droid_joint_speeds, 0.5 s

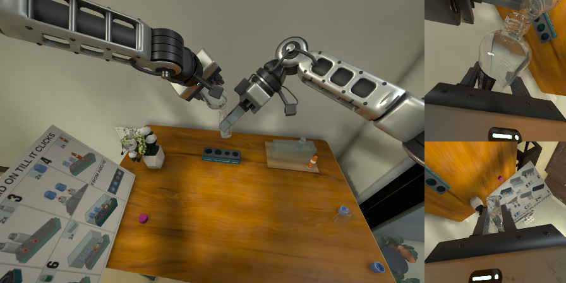R joints 76 27 -70 79 -65 80 153, 466 -8 289, -26 65 -72, -91 9 41, 26. L joints 120 25 -125 101 -115 35 -51, 576 36 330, 67 -33 -66, -27 72 -64, 60. Torso joints 442. Base. Camera 121 5 568, 71 4 -70, 6 -100 0

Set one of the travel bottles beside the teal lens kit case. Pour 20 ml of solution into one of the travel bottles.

[0.00, 0.00, 0.00, 0.00, 0.00, 0.00, 0.00, 1.00, -0.01, 0.00, 0.00, -0.03, 0.11, -0.04, -0.07, 0.54, 0.000, 0.000, 0.000, 0.000]
